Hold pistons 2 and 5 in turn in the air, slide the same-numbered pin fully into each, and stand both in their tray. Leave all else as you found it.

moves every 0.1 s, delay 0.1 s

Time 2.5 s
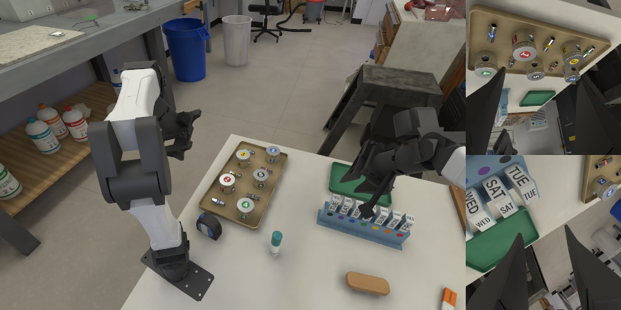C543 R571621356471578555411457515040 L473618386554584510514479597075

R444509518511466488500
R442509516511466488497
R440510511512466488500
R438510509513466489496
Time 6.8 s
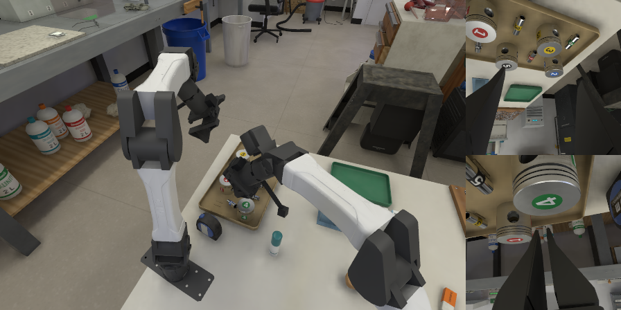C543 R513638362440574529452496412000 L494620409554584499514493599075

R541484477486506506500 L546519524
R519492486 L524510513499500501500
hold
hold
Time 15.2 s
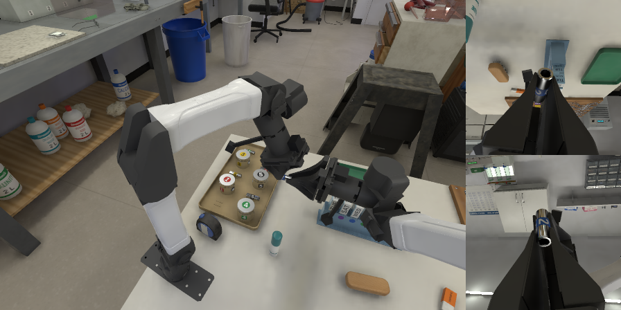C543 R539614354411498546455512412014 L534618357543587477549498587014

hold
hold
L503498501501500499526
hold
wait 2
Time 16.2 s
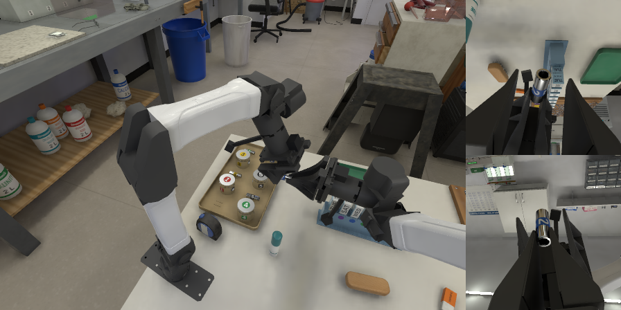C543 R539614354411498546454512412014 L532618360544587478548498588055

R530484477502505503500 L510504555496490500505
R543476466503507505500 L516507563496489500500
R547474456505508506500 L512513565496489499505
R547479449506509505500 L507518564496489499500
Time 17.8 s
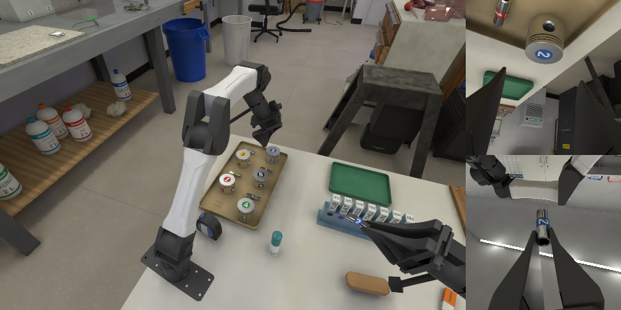C543 R570607315425483564434513426014 L533637417553584486513508599074

hold
hold
L507516498499501501500
L513526497499501502500
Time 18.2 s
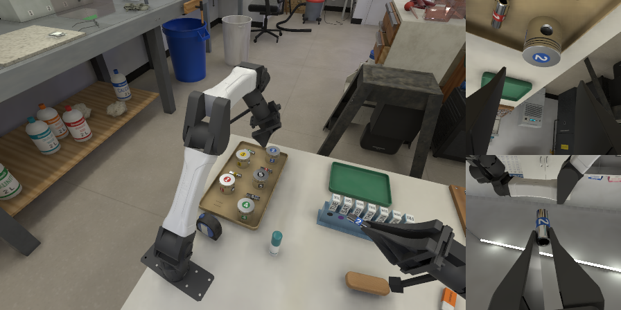C543 R570607315425483564434513426014 L534637418553584487513507599074

L516532497
L517531497499501501500
L515531497
L512528497
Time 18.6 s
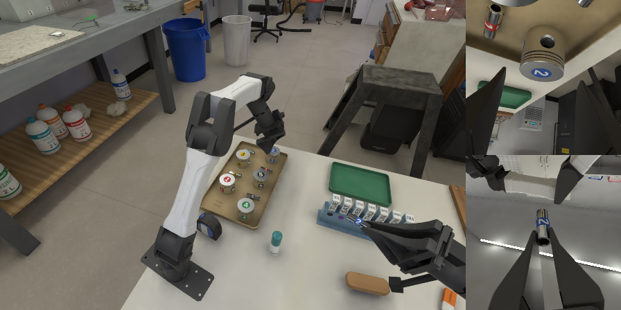C543 R570607315425483564434513426014 L540647417552584486515507599074

L509522497
L506515498
L503509499
L501506499
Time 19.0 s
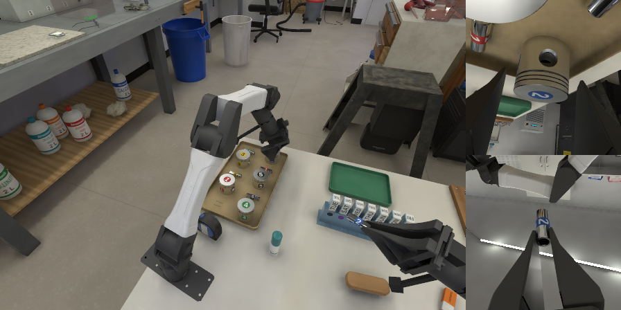C543 R570607315425483564434513426014 L542652417552584486515508599074

hold
L500505499499500501460
L500505499499500501460
L501504498499500501460
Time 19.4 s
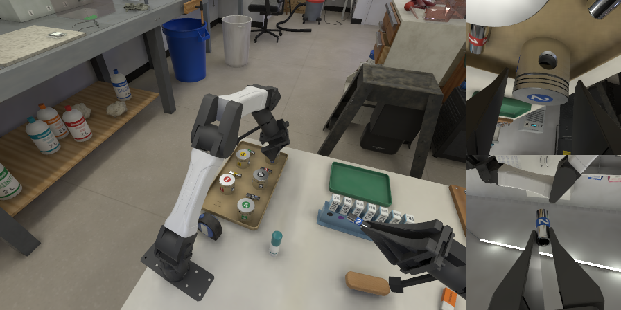C543 R570607315425483564434513426014 L542653417552584485515508599051

L501503499500500501460
L500503499500500501490
L500503499499500501490
L500504499499499501490
hold
L501503498500500501500
hold
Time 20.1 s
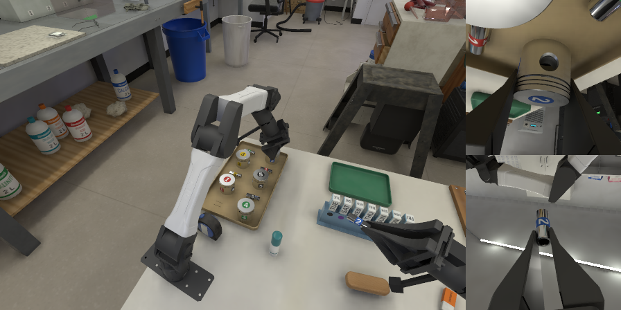C543 R570607315425483564434513426014 L542653417552584486514508599051

hold
L502491497
L506478492500501501500
L516466480501505500500
L525461466502508499500
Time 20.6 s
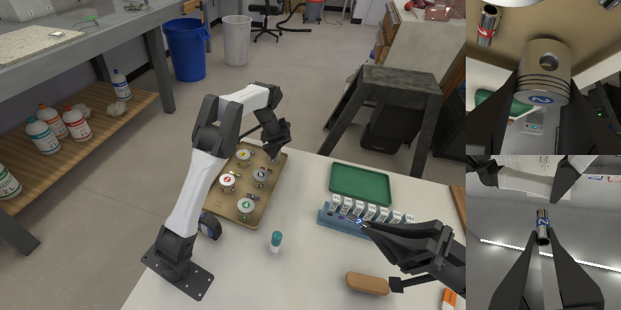C543 R570607315425483564434513426014 L544648413550585483516510598051

L531456454503511498500
L531454448504512497500
L528455442504512498500
L524459437502512498500
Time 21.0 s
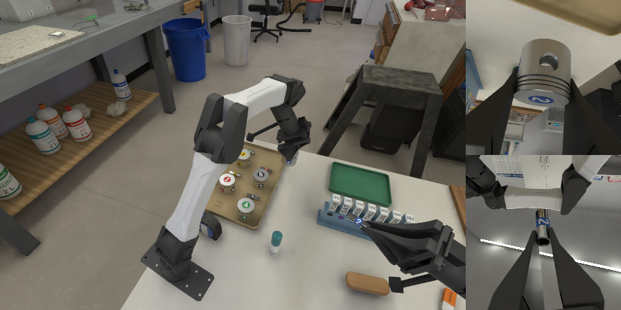C543 R570607315425483564434513426014 L556632392549584478533505594051

L518464433501512499500
L512467432502512499500
L506466430502513499500
L501465430502513498500
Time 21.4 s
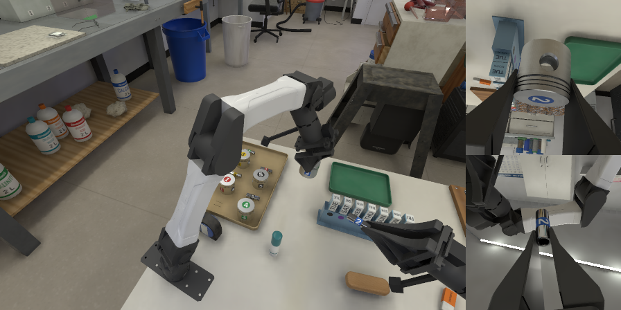C543 R570607315425483564434513426014 L561621366546584471549503587051

L496466432501513498500
L492468434501513498500
L489473442501511498500
L489477451502509498500
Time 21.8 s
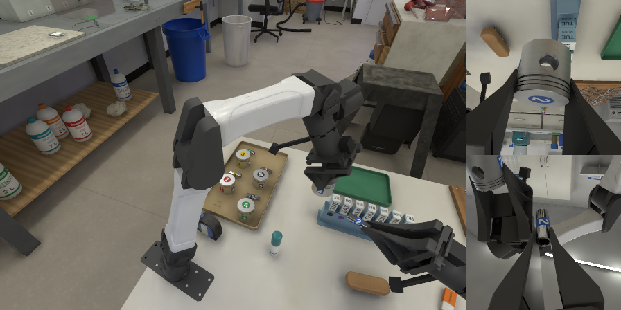C543 R570607315425483564434513426014 L559612346543584466561501579051

L489482463501507499500
L491485472501506499500
L492489479501504499500
L493491484501503499500
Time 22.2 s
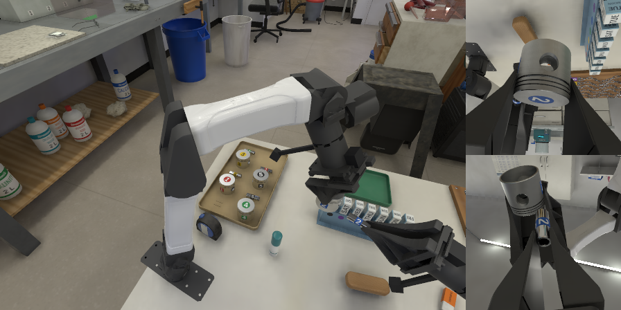C543 R570607315425483564434513426014 L555607334540584463568500573051

L494493488500502499500
L496494491
hold
L499496497
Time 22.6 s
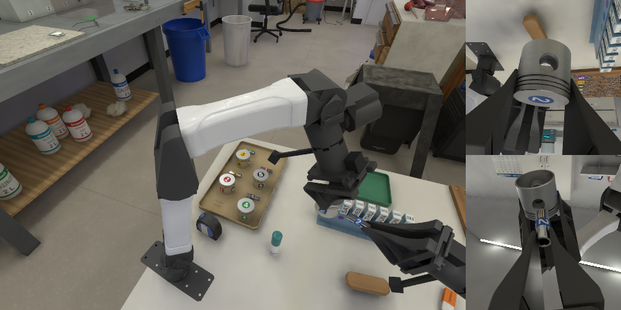C543 R570607315425483564434513426014 L554607331539584462569500572051

hold
hold
R498497502502499501509
R496497504
R496498506502499501500
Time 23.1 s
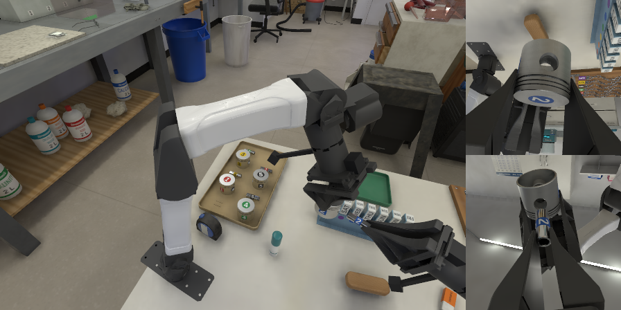C543 R569607316425482563434513426014 L554607331539584462569500572051

R495497506
R494496507
R494496507502500501500
R494497507
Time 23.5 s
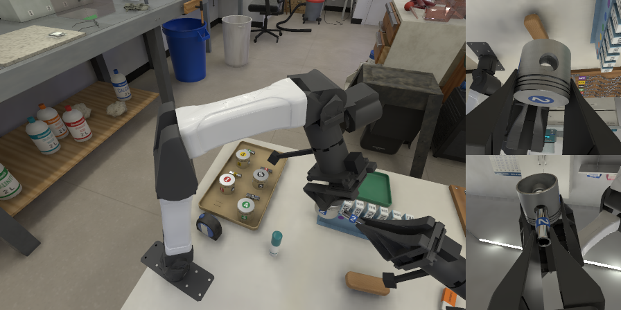C543 R567607318424481562435512425014 L554607331539584462569500572051

R495497506
R496496504
hold
R499495502 L501495498500501497500
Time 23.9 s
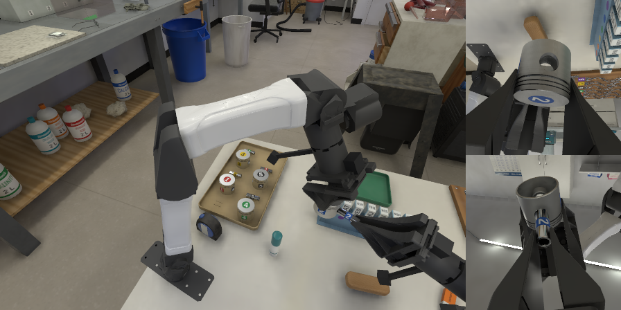C543 R566607319424481563435512425014 L553607331539584463569501572051

L502495497
hold
R501496500503500501500
R503497498503499502500
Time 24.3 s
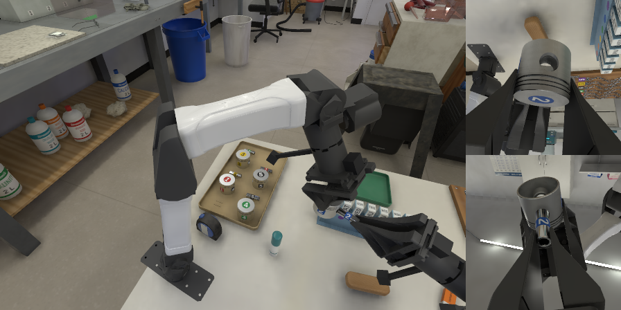C543 R566607319425480563435512425014 L553607331539584463569500572051

R501497498503498502500
R499497500
R496498502
R496498504
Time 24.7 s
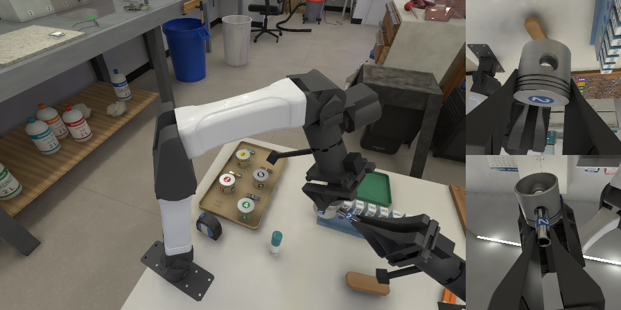C543 R566607319424478561436512424014 L553607331539584463569500572051

R496497504
hold
hold
hold
R498498501502499500500
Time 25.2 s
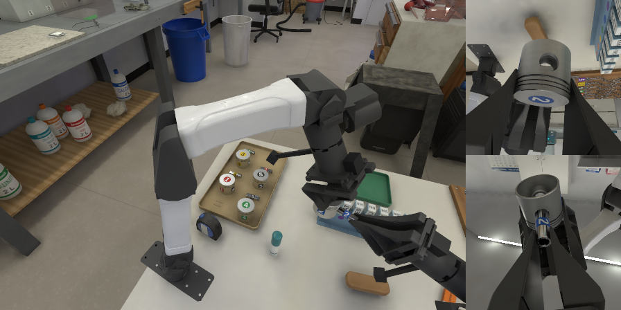C543 R565607320424478561436512424014 L553607331538584463569500572051

R497500502502498500500
R496500502503500501500
R495501502502502502500
R496500503501500502500
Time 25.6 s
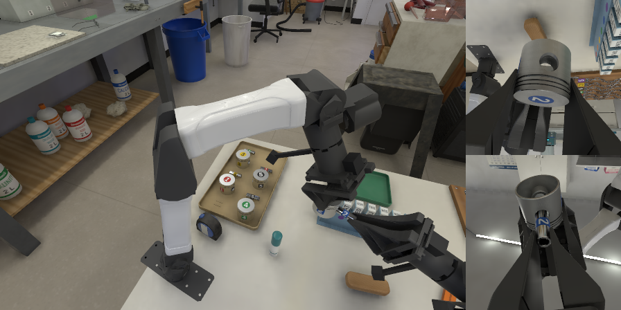C543 R564607320425475561435512425014 L552607331538585463569501572051

R497500505500498500500
R496500504500499500500
R494500503501501501500
R493499504501500501500
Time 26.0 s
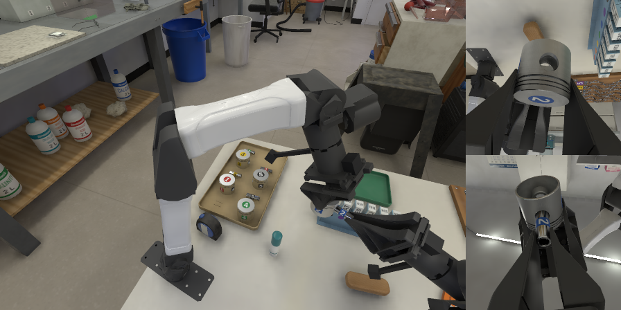C543 R563608322425475561435512425014 L552607332537586465569501573051

R494498504501498500500
hold
hold
hold
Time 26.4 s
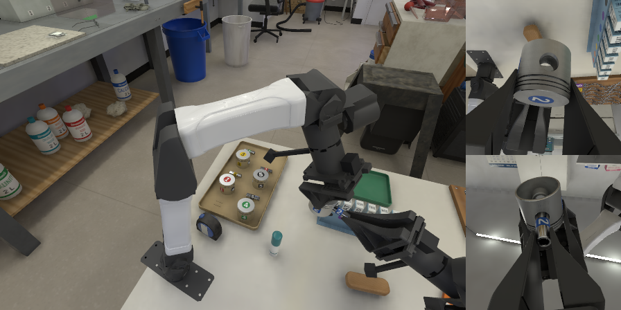C543 R562608322424475560436512424014 L551608332536586465568501573051

R498496502500499499500
R499495502
R498495501500502499500
R496496500502504500500
R497496501501502500500
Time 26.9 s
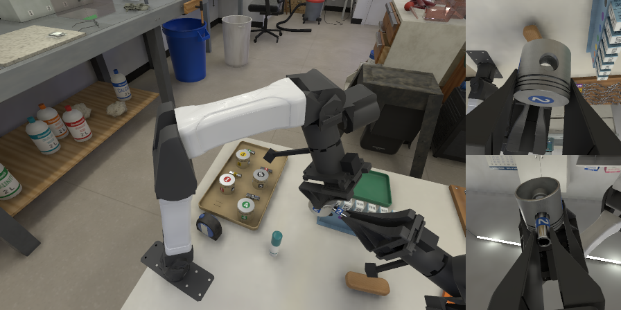C543 R562608322424477561435511425014 L551608333536586465568501573051

R499496502501499499500
R498497502
R496499501501500500500
hold
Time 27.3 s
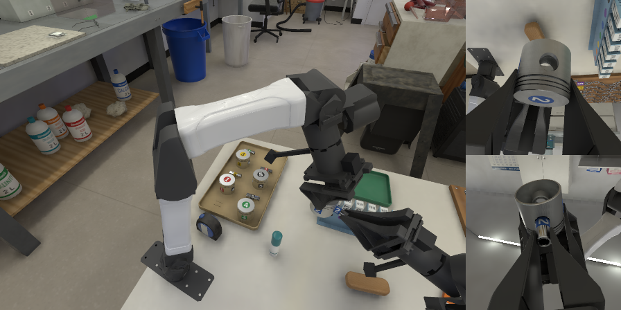C543 R561607323425477561435512425014 L552607332537586464569501573051

R498499501
hold
hold
R499500500500500500511
hold
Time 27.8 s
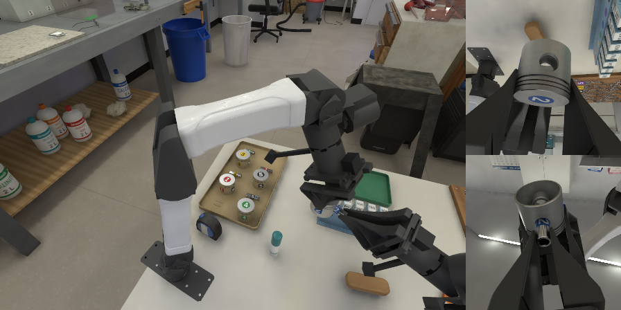C543 R561607323425477562435512425025 L552607332537585464569501573051

hold
hold
R504499498
R511498493501500499500
R514498489
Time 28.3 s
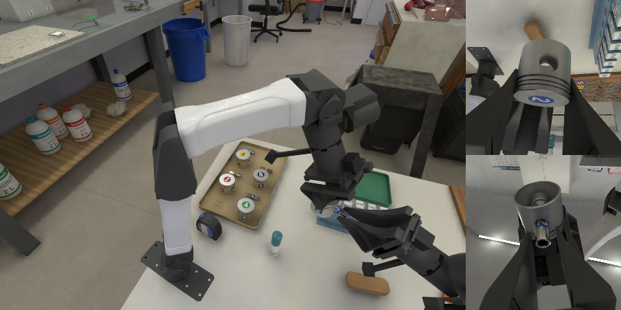C543 R562607323425477562435512425025 L552607332537585464569501573051

R513499489
R508500492
hold
hold
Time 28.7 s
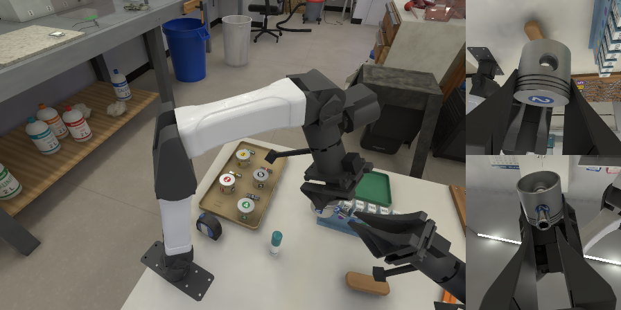C543 R566607319425477562435513425025 L552607332537585464569501573051

hold
R500500498500500500475
hold
R501500499
